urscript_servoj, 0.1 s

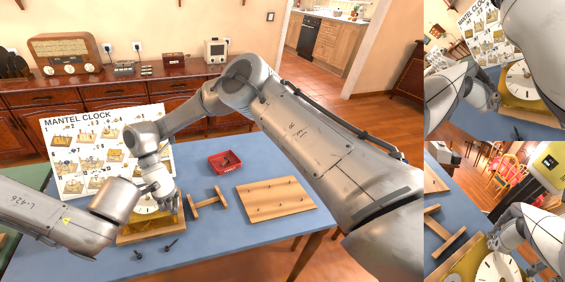R joints 99 19 -123 66 -34 86 26, 530 -13 100, -3 -1 -100, -96 -27 3, 9, tips 16 32 134, 17 66 135, 7 48 68, -12 47 60. L joints 95 43 -118 133 46 -86 153, 540 131 100, 3 2 -100, -85 -53 -4, 9, tips 15 -32 134, 18 -66 135, 7 -49 68, -11 -46 60. Torso joints 726. Base. Camera 140 -23 638, 76 -23 -61, -28 -96 0
servoj([1.7334, 0.3302, -2.1503, 1.1444, -0.5874, 1.4940, 0.4460]) # right
rq_move(234) # right
set_thumb([0.016, 0.032, 0.134]) # right
set_index([0.017, 0.066, 0.135]) # right
set_middle([0.007, 0.048, 0.068]) # right
set_ring([-0.012, 0.047, 0.060]) # right
servoj([1.6617, 0.7553, -2.0661, 2.3265, 0.8045, -1.4994, 2.6645]) # left
rq_move(233) # left
set_thumb([0.015, -0.032, 0.134]) # left
set_index([0.018, -0.066, 0.135]) # left
set_middle([0.007, -0.049, 0.068]) # left
set_ring([-0.011, -0.046, 0.060]) # left
set_torso([0.726])
set_base([0.000, 0.000, 0.0000])

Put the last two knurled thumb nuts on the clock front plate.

servoj([1.7327, 0.3307, -2.1507, 1.1431, -0.5881, 1.4937, 0.4449]) # right
rq_move(255) # right
set_thumb([0.018, 0.049, 0.129]) # right
set_index([0.020, 0.049, 0.129]) # right
servoj([1.6608, 0.7549, -2.0667, 2.3249, 0.8022, -1.4988, 2.6649]) # left
rq_move(255) # left
set_thumb([0.020, -0.050, 0.129]) # left
set_index([0.020, -0.049, 0.129]) # left
set_middle([0.007, -0.048, 0.068]) # left
set_base([0.000, 0.000, 0.0001])
